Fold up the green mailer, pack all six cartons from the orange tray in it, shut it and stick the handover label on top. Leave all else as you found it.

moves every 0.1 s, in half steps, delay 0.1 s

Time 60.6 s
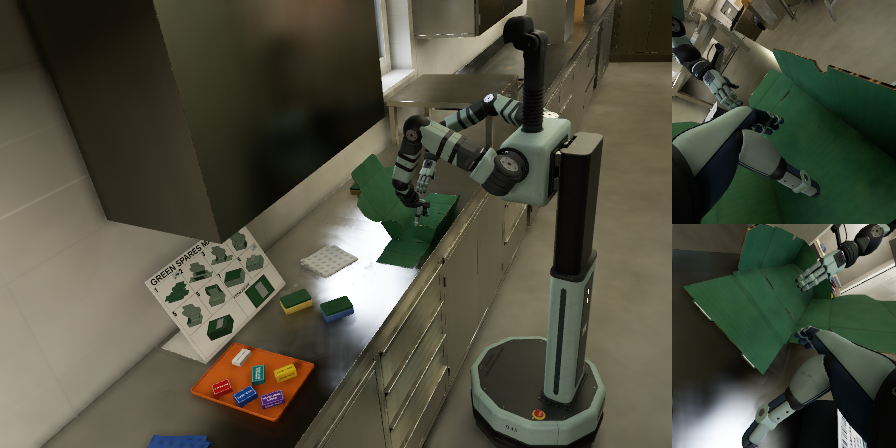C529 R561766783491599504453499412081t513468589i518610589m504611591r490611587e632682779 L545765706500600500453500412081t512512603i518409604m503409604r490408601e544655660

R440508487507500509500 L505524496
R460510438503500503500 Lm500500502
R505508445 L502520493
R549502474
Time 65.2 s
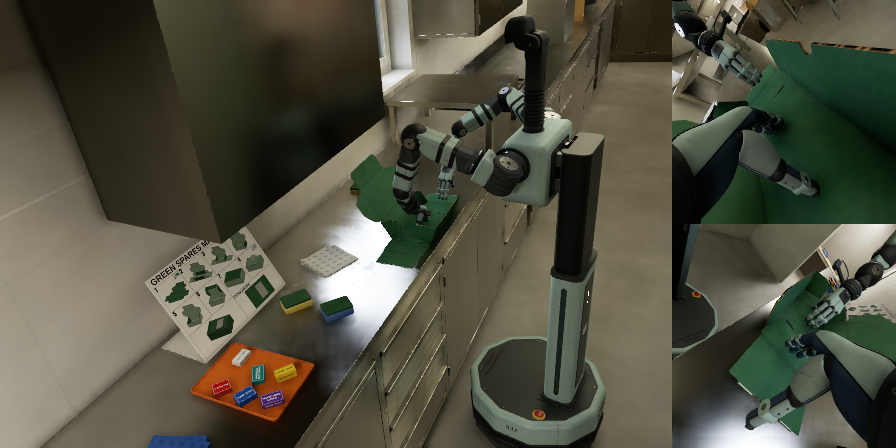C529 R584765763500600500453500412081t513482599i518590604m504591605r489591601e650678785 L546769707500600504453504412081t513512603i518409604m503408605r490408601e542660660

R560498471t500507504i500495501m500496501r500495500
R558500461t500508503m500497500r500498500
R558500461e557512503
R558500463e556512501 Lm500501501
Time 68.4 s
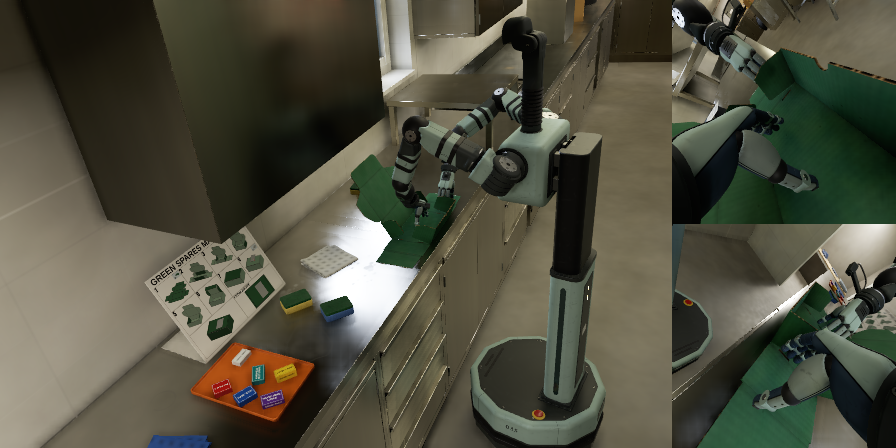C529 R580762744500600500453500412069t513499605i518581605m503580605r490581602e645677783 L546761707500600501453501412081t514507603i518409604m503410606r490408601e546652658

R501416498t500510500i500489500m500490500r500489500 L498424494
R498450499t500510500i500489500m500489500r500489500 L497456497t500501500m500499499
Rt500509500i500490500m500488500r500490500 L498486501
R500500500t500508500i500495500m500495500r500495500
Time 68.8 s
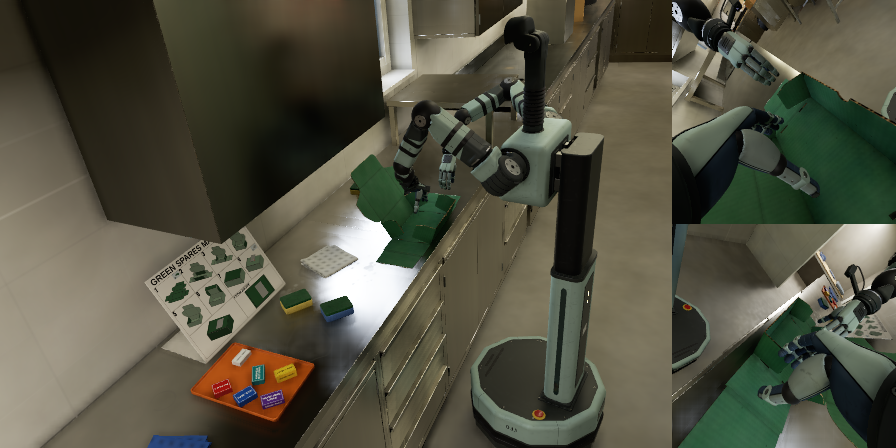C529 R581745744500600500453500412043t513512605i518566605m503567605r490567602e651668783 L546745706500600500453500412081t513512603i518409604m503409605r490408601e552641653

Rt500502500i500496500m500495500r500496500
Ri500499500m500499500
Rt500506498i500495499m500497499
R503498495t500502500i500499500m500499500 L503498495
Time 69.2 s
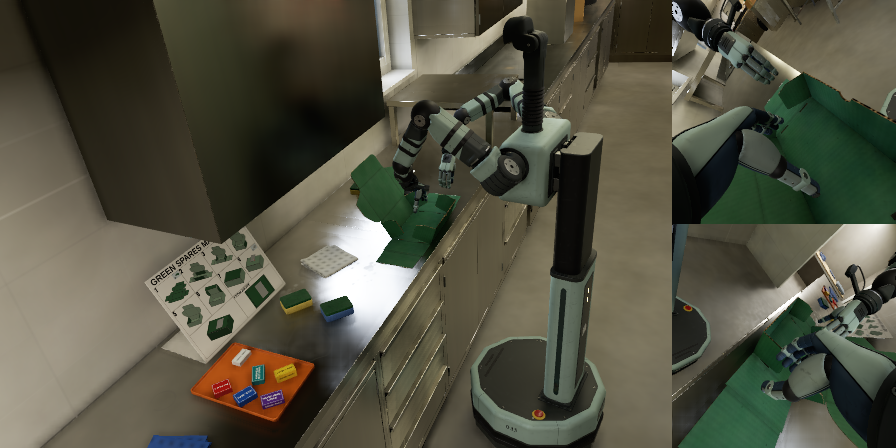C529 R581746744500600500453500412033t513516605i518561605m503561605r490562602e651668783 L546746706500600500453500412081t513512603i518409604m503409604r490408601e552640653

R502498493t500505499i500497500m500498500 L503500495
Rt500499500i500502500m500500501
Ri500501500
Rm500501500
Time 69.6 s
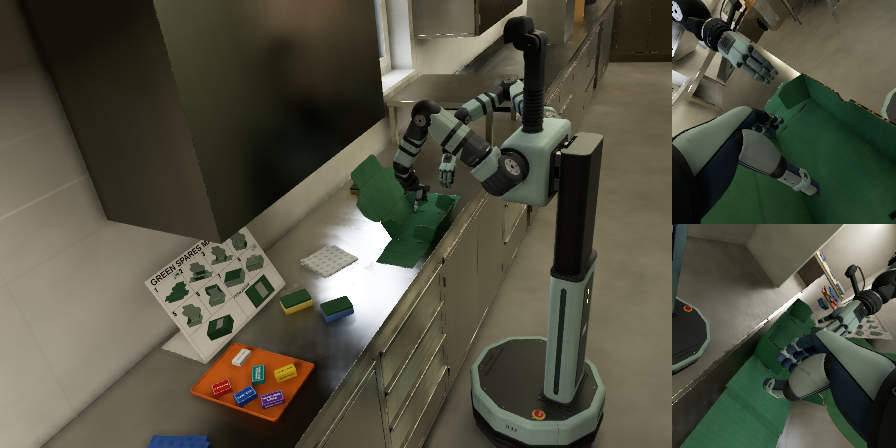C529 R581745743500600500453500412028t513520604i518560605m503560606r490561602e651668783 L546745706500600500453500412081t513512603i518409604m503409604r490408601e552640653

hold
R499498498 L499500498
R496498501 L496500501 B498500500
R491500505 L491498505 B495500501
R490500507 L488498508 B491499501
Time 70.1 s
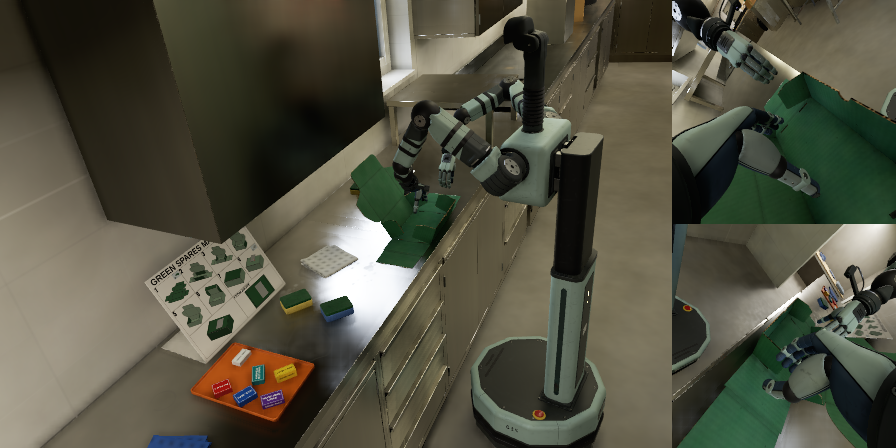C529 R580745744500600500453500412030t513518604i518560605m503561605r490561602e651668783 L545746706500600500453500412081t513512603i518409604m503409604r490408601e552641653

R486498508 L486498510 B489499501
R484498511 L485498513 B487499501
R483500513 L481498514 B486499501
R479500514 L479500514 B486498502
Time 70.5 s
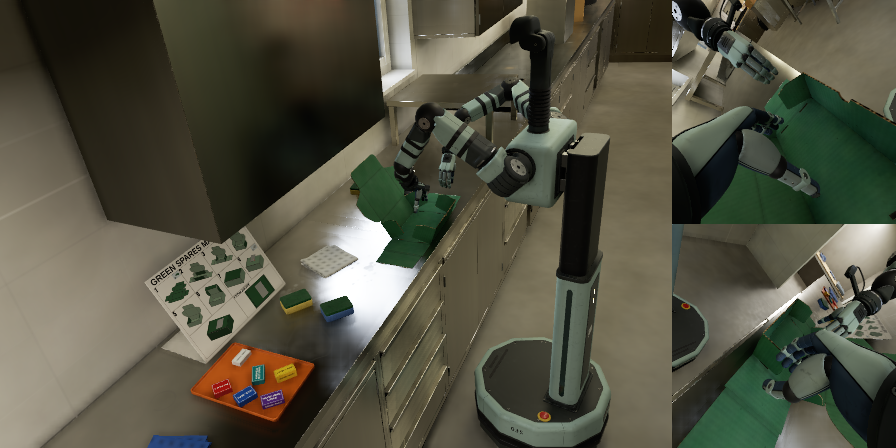C529 R581745743500600500454500411030t513518604i518560605m503561605r490561602e651668779 L546745706500600500454500411081t513512603i518409604m503409604r490408601e554642651

R480500512e481508497 L480500512 B488499502
R484500509 L484500511 B490499501
R489500505 L488500508 B493499500
R495500504 L493500504 B496500500
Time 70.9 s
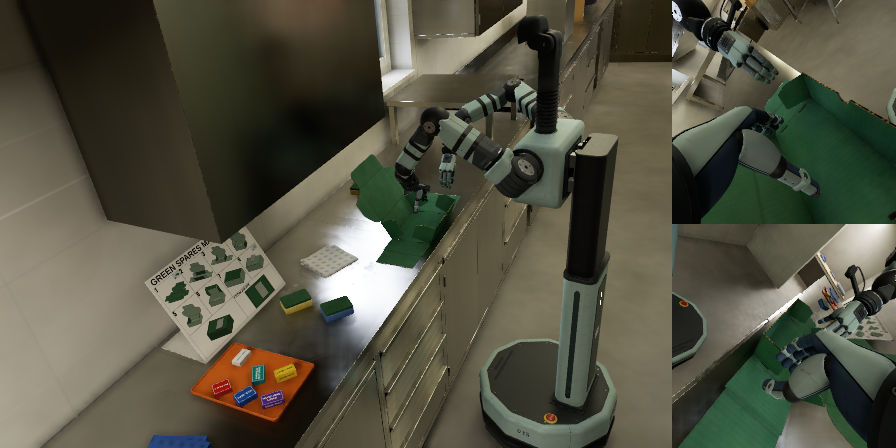C529 R581745743500600500454500411030t513518604i518560605m503561605r490561602e652669776 L546745706500600500454500411081t513512603i518409604m503409604r490408601e558645649

hold
hold
R500498484501516502500t500499500i500501500m500501500r500501500 L487500460t500499500i500501500m500501500r500501500
R498498471499532502500 L474502420t500503498i500497498m500498498r500497499
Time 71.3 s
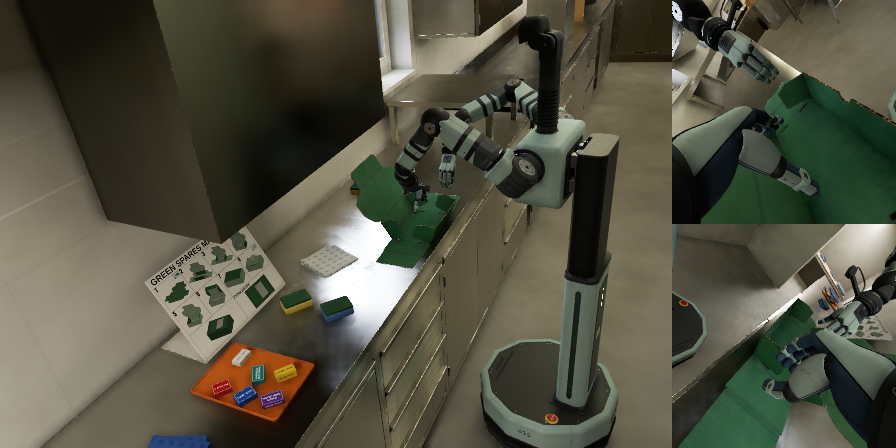C529 R580746743500600500452500412030t513518604i518560605m503561605r490561602e652669775 L545746705500600500454500411081t513512603i518410604m503409604r490408601e558646649

R499498467499538504500 L469502405t500506497i500493496m500494497r500494496
R499498465499538504500 L470502407t498509495i500490494m500490495r500491495
R497500466497538505500 L468504407t501511494i500489493m500489493r500492495
R496500470497536505500 L467504410t501511492i500489492m500488492r500491494
